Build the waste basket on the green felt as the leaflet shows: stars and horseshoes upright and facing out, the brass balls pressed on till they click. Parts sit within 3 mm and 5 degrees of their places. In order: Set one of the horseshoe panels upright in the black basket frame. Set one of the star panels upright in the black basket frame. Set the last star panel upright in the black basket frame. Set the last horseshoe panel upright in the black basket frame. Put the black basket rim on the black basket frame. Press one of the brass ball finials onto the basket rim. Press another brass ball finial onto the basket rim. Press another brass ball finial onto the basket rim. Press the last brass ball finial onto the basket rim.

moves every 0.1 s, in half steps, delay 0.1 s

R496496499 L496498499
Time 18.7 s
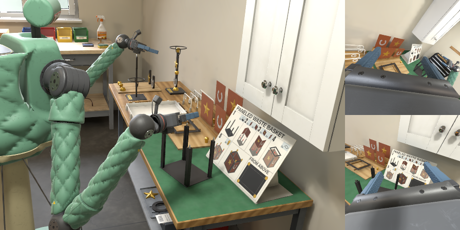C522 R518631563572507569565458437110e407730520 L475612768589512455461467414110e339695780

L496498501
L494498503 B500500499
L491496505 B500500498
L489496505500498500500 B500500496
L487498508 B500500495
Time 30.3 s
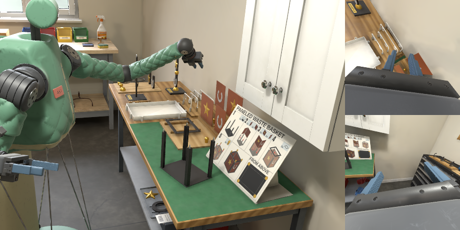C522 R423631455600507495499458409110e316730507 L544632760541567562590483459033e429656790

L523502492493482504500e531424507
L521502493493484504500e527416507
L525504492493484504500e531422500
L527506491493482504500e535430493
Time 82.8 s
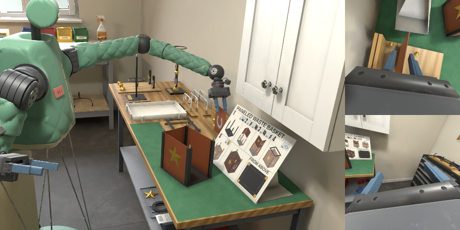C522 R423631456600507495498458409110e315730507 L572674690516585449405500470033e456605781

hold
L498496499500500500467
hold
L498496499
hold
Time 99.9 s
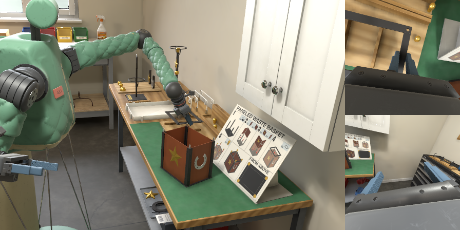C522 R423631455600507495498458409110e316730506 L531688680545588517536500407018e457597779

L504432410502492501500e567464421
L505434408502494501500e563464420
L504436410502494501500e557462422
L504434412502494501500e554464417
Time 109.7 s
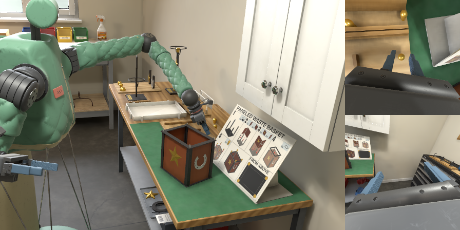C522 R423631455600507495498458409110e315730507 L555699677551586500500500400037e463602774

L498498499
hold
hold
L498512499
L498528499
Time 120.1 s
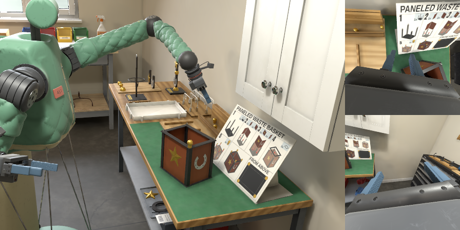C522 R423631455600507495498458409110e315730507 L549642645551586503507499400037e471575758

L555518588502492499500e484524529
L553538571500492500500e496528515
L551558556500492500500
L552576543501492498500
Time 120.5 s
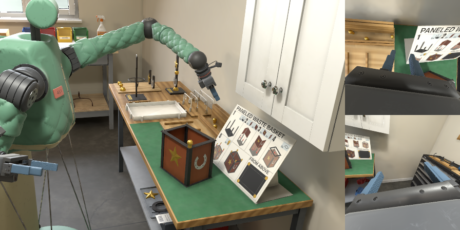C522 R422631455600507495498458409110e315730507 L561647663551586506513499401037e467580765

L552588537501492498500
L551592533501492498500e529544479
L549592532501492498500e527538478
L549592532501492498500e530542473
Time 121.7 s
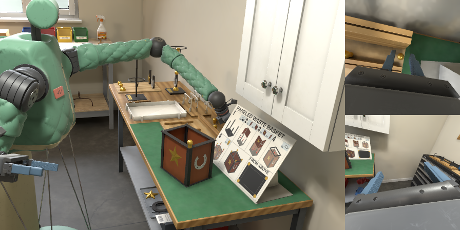C522 R423631455600507495498458409110e315730507 L589699682550585515528500404037e478604757

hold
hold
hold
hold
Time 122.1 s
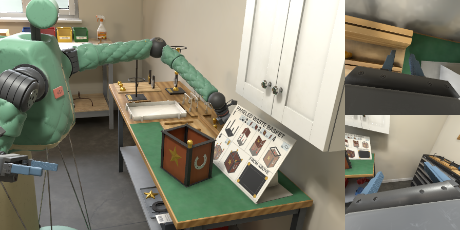C522 R422631455600507495498458409110e315730507 L589699682550585515528500404037e478604756

hold
L490496508
L481494518
L464490534
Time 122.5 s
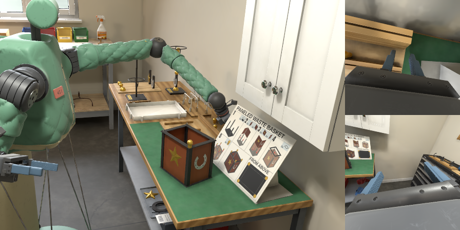C522 R423631455600507495498458409110e315730507 L589699682550585515528500404037e478604757

L446486547
L429484561500498500500e448494562
L425484571e441488565
L431486578
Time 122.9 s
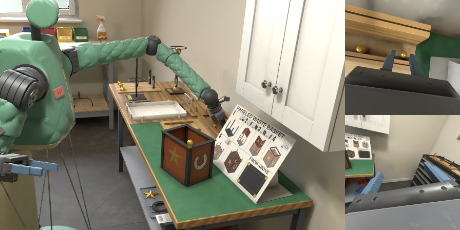C522 R423631455600507495498458409110e315730507 L578697691550585515528500404037e469603768

L444488582
L464492592500498500500
L486494598e449504542
L503496602e458498532
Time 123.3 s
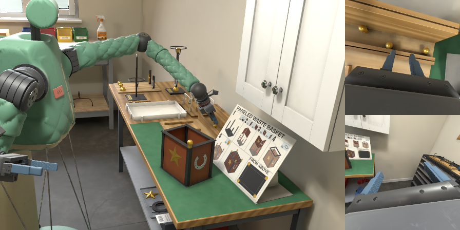C522 R422631455600507495498458409110e315730507 L567695709551585515529500404037e454603782

L512496607
L513498603500498500500
L511504594
L508508575e482504512
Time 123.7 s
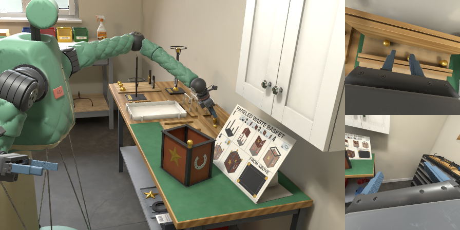C522 R423631455600507495498458409110e315730506 L569695731550585516530500405037e444604790

L506510547
L503508526
L500508508
hold
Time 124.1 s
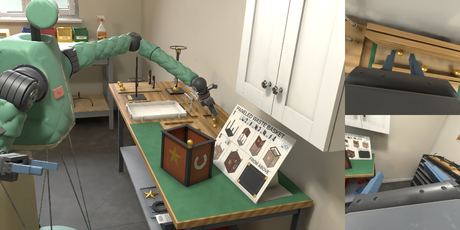C522 R423631456600507495498458409110e316730506 L570698743550585516530500405037e440605792

hold
hold
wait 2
L499494498
hold
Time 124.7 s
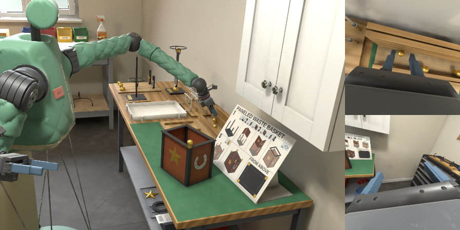C522 R423631456600507495498458409110e316730506 L570698744550585516530500405037e440605792

hold
L497496497
hold
L499498498
L500502500
L500506500
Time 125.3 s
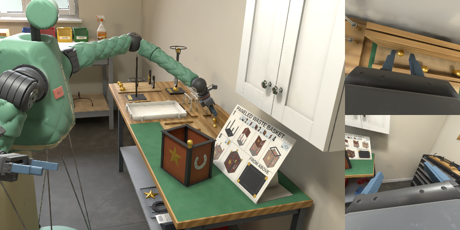C522 R423631456600507495498458409110e316730506 L570698743550585516530500405037e440605792

L502512501
L506516502
L506514502
L502508499
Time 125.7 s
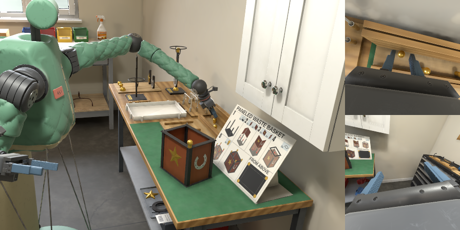C522 R423631456600507495498458409110e316730506 L571702744550585516530500405037e442606792

L498502499
hold
hold
L499496498
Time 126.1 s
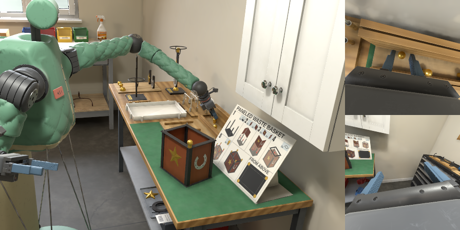C522 R423631456600507495498458409110e316730506 L572703744550585516530500405037e442607791

hold
L498500499
L498504501
L496506501
L498506499
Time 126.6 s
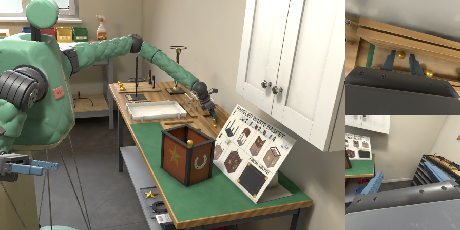C522 R423631456600507495498458409110e316730506 L572705745550585516530500405037e442607791

L499508498
L499508498
L497508497
L498508499
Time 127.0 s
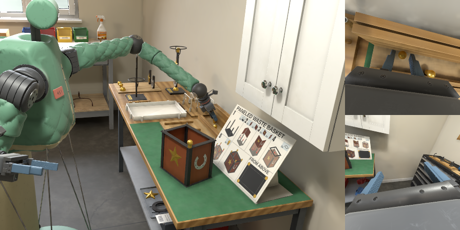C522 R423631456600507495498458409110e316730506 L572707745550585516530500405037e443608791

L498508499
L498506499e510498492
Re501496502 L497506497
L499504498
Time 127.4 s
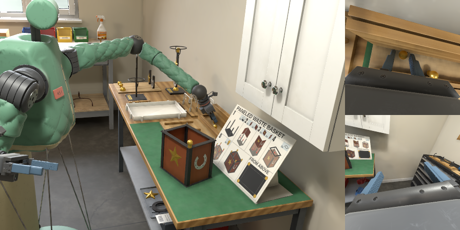C522 R423631456600507495498458409110e316731506 L572710745550585516530500405037e443609790

hold
hold
hold
hold
L497496497501500498463
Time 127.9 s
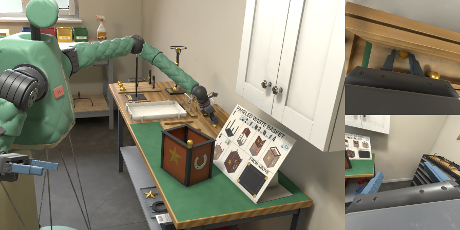C522 R423631456600507495498458409110e315730507 L572710745550585516530500405037e444608790

hold
L498496499500500500500
hold
L496490499
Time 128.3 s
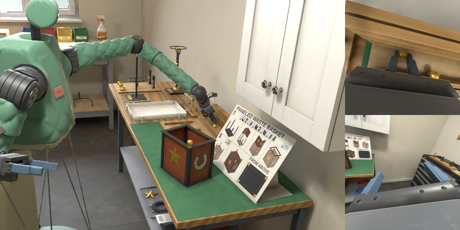C522 R423631456600507495498458409110e315730507 L572710745551585516530500405022e444608790

L493480496
L488466491
L483450479
L480440461500502500500
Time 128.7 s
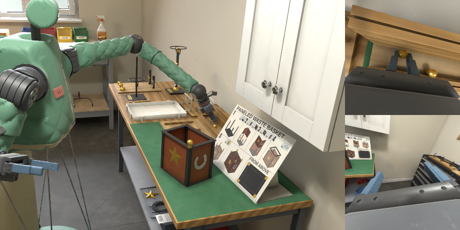C522 R423631456600507495498458409110e315730507 L571707744550585516530500405022e443607791

L480438436500504500500
L482448414500504500500
L486458401500506500500e536484475
L487464395500506500500e541480470
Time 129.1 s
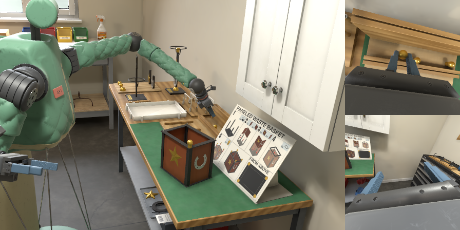C522 R422631455600507495498458409110e315730507 L567696732551585515528500404022e442604791

L486464391500506500500e544480467
L485466390500506500500e547484463
L484464392500506500500e548484461
L485464390500506500500e551482456
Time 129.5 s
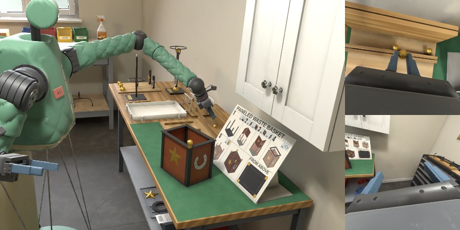C522 R423631455600507495498458409110e315730506 L564689709551585513524500403022e450600785

L485466390500506500500e552484454
L485464390500506500500e553484450
L485466394498506499500e552484448
L485468394498506499500e553486444
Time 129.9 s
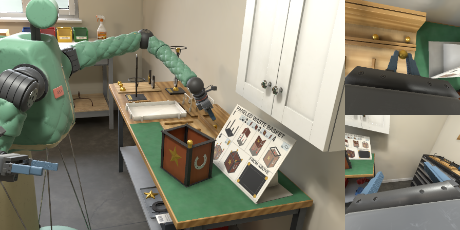C522 R423631455600507495498458409110e315730507 L561682686552585510520500402022e460596776

L485466394500506500500e554482438
L487466395500506500500e552484438
L486464392500508500500e552480433
L485466394500506500500e550480431
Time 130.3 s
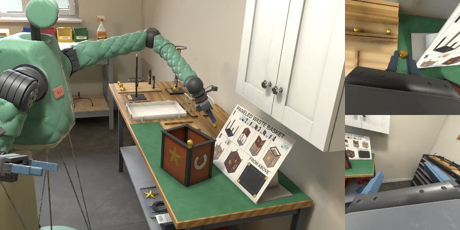C522 R423631455600507495498458409110e315730507 L559676663552585508515500401022e471592764

L485464394500506500500e549482426
L485466394498506499500e548486422
L486466392498506499500e547486420
L485466394500506500500e543482420
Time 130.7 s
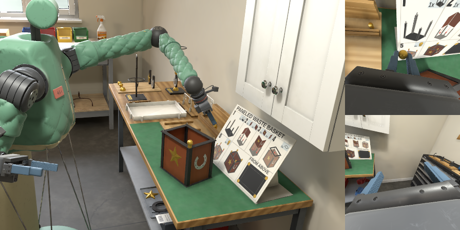C522 R423631455600507495498458409110e315730507 L556669640552585505511500401022e481588749

L485466396500506500500e539482417
L485466396498508499500e537488417
L485464396498506499500e536490414
L484468398500506500500e533488411
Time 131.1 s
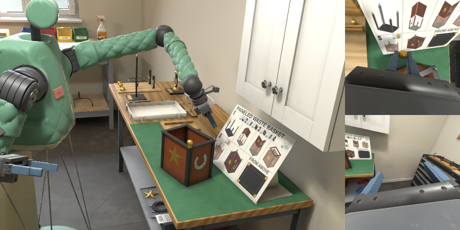C522 R423631455600507495498458409110e315730507 L554662617553585503506499400022e489583732

L485474403500506500500e528490412
L487484418498506499500e523496423
L491496443e518504443
L494504467e514514464
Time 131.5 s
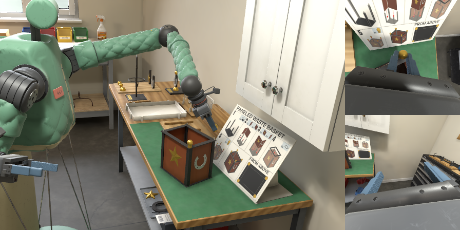C522 R423631455600507495498458409110e315730507 L551658596552585500502499400022e494580715

L495508486500502500500e510516478
L498508499e506510487
Le504510495
hold
